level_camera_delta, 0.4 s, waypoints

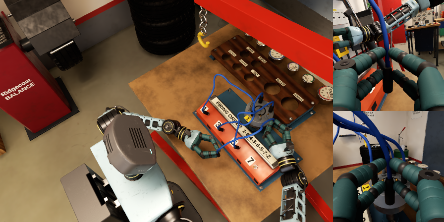R 301 971 471, -15 -8 99, 99 2 16, 3, tips 18 -10 132, 19 9 132, -19 14 130, -19 -11 131. L 69 1013 389, 80 -10 -59, -57 20 -80, 3, tips 18 7 132, 19 -12 132, -19 -14 131, -19 11 131. Base. Camera 1215, -11 86 50, 99 12 0

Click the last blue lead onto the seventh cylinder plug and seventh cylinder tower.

R507478564491510496497t500537472i500452452m500455460r500545458 L587529448504465473497t501465472i500549455m500547459r500454458 B500500500
